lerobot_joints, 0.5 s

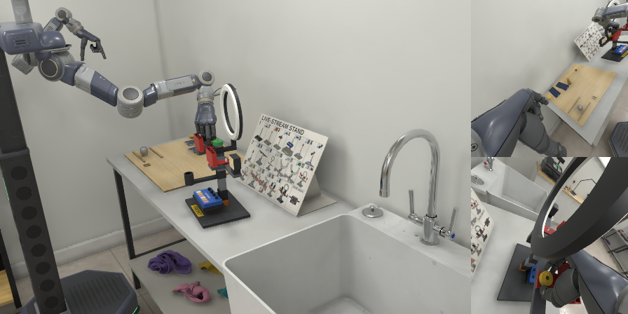R joints 41 65 -59 46 17 -108 110, 529 -501 242, -1 0 -100, -49 -87 0, 30, tips 14 24 124, 23 70 125, 6 69 125, -9 40 61, -21 39 55. L joints 92 80 -49 110 108 -96 0, 348 331 495, -8 -16 -98, -91 42 0, 62, tips 15 5 124, 15 -99 126, 6 -44 74, -10 -40 66, -21 -40 59. Torso joints 743. Base. Camera -224 -2049 828, 45 82 -36, 86 -50 -8
{"right_j1.pos": 41.1, "right_j2.pos": 64.7, "right_j3.pos": -59.1, "right_j4.pos": 46.4, "right_j5.pos": 16.9, "right_j6.pos": -108.0, "right_j7.pos": 110.5, "right_grip.pos": 31, "right_thumb_x.pos": 13.6, "right_thumb_y.pos": 24.4, "right_thumb_z.pos": 123.9, "right_index_x.pos": 23.4, "right_index_y.pos": 69.9, "right_index_z.pos": 125.1, "right_middle_x.pos": 5.8, "right_middle_y.pos": 69.3, "right_middle_z.pos": 124.8, "right_ring_x.pos": -9.4, "right_ring_y.pos": 40.2, "right_ring_z.pos": 61.1, "right_little_x.pos": -21.3, "right_little_y.pos": 39.4, "right_little_z.pos": 54.8, "left_j1.pos": 92.2, "left_j2.pos": 79.6, "left_j3.pos": -48.5, "left_j4.pos": 109.8, "left_j5.pos": 107.9, "left_j6.pos": -96.4, "left_j7.pos": -0.2, "left_grip.pos": 64, "left_thumb_x.pos": 14.9, "left_thumb_y.pos": 5.4, "left_thumb_z.pos": 124.5, "left_index_x.pos": 14.9, "left_index_y.pos": -99.2, "left_index_z.pos": 125.6, "left_middle_x.pos": 6.0, "left_middle_y.pos": -43.6, "left_middle_z.pos": 73.9, "left_ring_x.pos": -9.9, "left_ring_y.pos": -40.1, "left_ring_z.pos": 66.2, "left_little_x.pos": -21.1, "left_little_y.pos": -39.6, "left_little_z.pos": 59.2, "t1.pos": 742.7, "forward.pos": 0.0, "left.pos": 0.0, "turn_left.pos": 0.0}

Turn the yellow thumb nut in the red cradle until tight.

{"right_j1.pos": 67.4, "right_j2.pos": 58.2, "right_j3.pos": -73.8, "right_j4.pos": 78.2, "right_j5.pos": 22.8, "right_j6.pos": -79.3, "right_j7.pos": 62.4, "right_grip.pos": 34, "right_thumb_x.pos": 15.3, "right_thumb_y.pos": 24.5, "right_thumb_z.pos": 123.9, "right_index_x.pos": 23.5, "right_index_y.pos": 69.3, "right_index_z.pos": 125.2, "right_middle_x.pos": 5.9, "right_middle_y.pos": 69.0, "right_middle_z.pos": 125.3, "right_ring_x.pos": -10.4, "right_ring_y.pos": 40.1, "right_ring_z.pos": 66.5, "right_little_x.pos": -21.4, "right_little_y.pos": 39.3, "right_little_z.pos": 58.4, "left_j1.pos": 92.1, "left_j2.pos": 79.5, "left_j3.pos": -48.7, "left_j4.pos": 109.7, "left_j5.pos": 107.8, "left_j6.pos": -96.3, "left_j7.pos": -0.3, "left_grip.pos": 64, "left_thumb_x.pos": 14.9, "left_thumb_y.pos": 4.6, "left_thumb_z.pos": 124.5, "left_index_x.pos": 14.9, "left_index_y.pos": -99.1, "left_index_z.pos": 125.6, "left_middle_x.pos": 6.0, "left_middle_y.pos": -43.2, "left_middle_z.pos": 73.3, "left_ring_x.pos": -9.9, "left_ring_y.pos": -40.1, "left_ring_z.pos": 66.4, "left_little_x.pos": -20.8, "left_little_y.pos": -39.6, "left_little_z.pos": 59.2, "t1.pos": 743.3, "forward.pos": 0.0, "left.pos": 0.0, "turn_left.pos": 0.0}
